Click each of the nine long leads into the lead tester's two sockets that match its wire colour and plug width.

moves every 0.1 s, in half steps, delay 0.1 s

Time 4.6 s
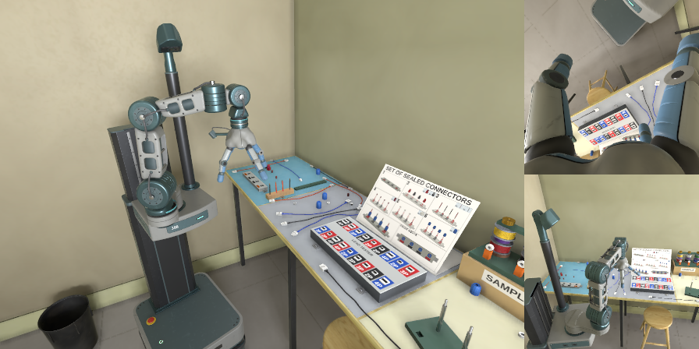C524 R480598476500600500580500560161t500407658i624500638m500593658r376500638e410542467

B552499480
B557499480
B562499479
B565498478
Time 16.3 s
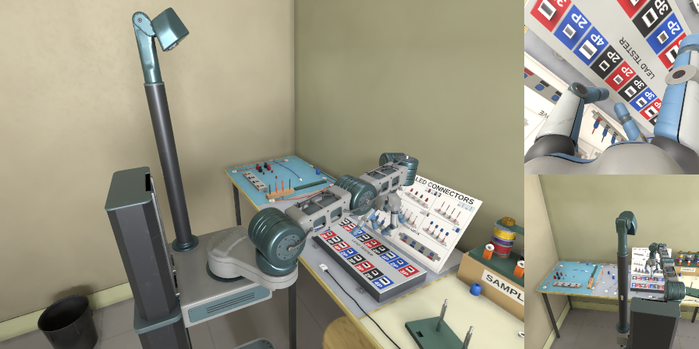C524 R602659471494600498459500591020t500481657i624500638m500519657r382500643e560599428

R491482496r484500483
R489474496r487500485
R491482496r499500499
Rr503500503
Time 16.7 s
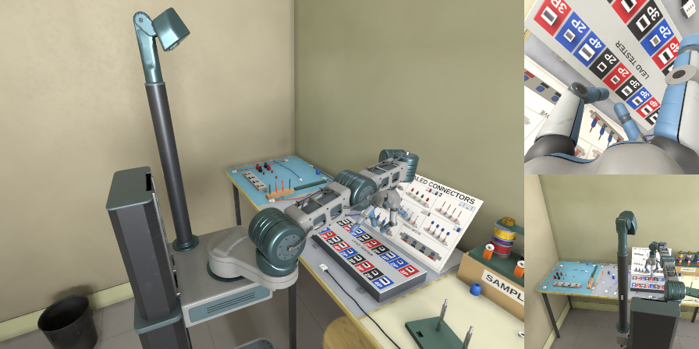C524 R600655470493600497459500591020t500481657i624500638m500519657r371500633e559594427

R498500499r505500505
hold
hold
hold
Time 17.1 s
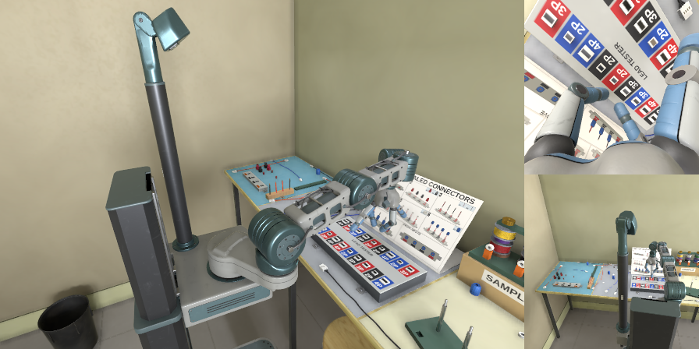C524 R600655470492600497459500591020t500481657i624500638m500519657r375500637e559594427

Rr501500501
R499498502499502502500
R493496506499506502500
R487494512501510503500
R479492516502514505500
